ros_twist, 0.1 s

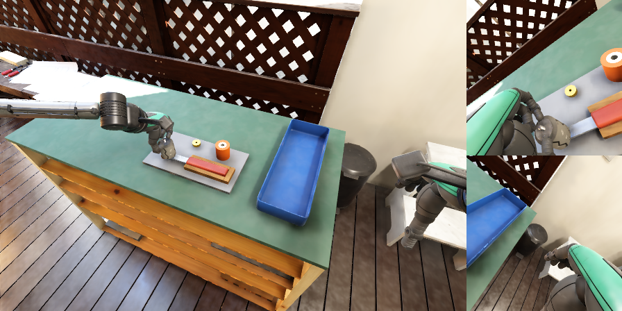R 555 -215 196, 0 0 -100, 99 17 0, 96, tips 15 -12 123, 21 106 124, 4 106 126, -13 107 122, -28 104 102. L 518 360 71, 2 1 -100, -94 -34 -3, 15, tips 17 -25 106, 18 -67 108, 6 -43 74, -10 -40 66, -21 -39 59. Base. Camera 235 -81 541, 56 38 -74, 56 -83 -1

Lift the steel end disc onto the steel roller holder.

right_twist: {linear: {x: 0.000, y: 0.000, z: 0.000}, angular: {x: 0.00, y: 0.00, z: 0.00}}
right_gripper: {position: 0.096}
right_thumb: {thumb_x: 0.000, thumb_y: 0.000, thumb_z: 0.000}
right_index: {index_x: 0.000, index_y: 0.000, index_z: 0.000}
right_middle: {middle_x: 0.000, middle_y: 0.000, middle_z: 0.000}
right_ring: {ring_x: 0.000, ring_y: 0.000, ring_z: 0.000}
right_little: {little_x: 0.000, little_y: 0.000, little_z: 0.000}
left_twist: {linear: {x: 0.004, y: 0.002, z: -0.009}, angular: {x: 0.00, y: 0.00, z: 0.00}}
left_gripper: {position: 0.014}
left_thumb: {thumb_x: 0.000, thumb_y: -0.033, thumb_z: -0.009}
left_index: {index_x: 0.011, index_y: 0.028, index_z: -0.009}
left_middle: {middle_x: 0.010, middle_y: 0.000, middle_z: -0.011}
left_ring: {ring_x: 0.000, ring_y: 0.001, ring_z: -0.010}
left_little: {little_x: 0.000, little_y: 0.000, little_z: 0.000}
cmd_vel: {linear: {x: 0.000, y: 0.000}, angular: {z: 0.00}}
